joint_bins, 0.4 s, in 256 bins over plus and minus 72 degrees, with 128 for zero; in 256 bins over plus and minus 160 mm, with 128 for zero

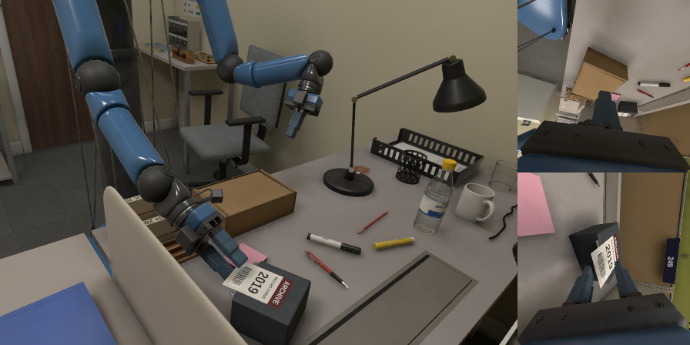R joints 7 24 47 58 -18 22, 744 -240 89, 87 15 -46, 44 14 89, 40. L joints 12 16 94 36 -108 -80, 539 181 196, 10 -55 -83, 99 17 0, 0. Torso joints 731. Base. Camera 1100 -624 566, -57 68 -46, 73 67 10

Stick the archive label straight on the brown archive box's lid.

127 132 121 135 131 122 109 128 128 128 128 128 128 0 128 128 128 128
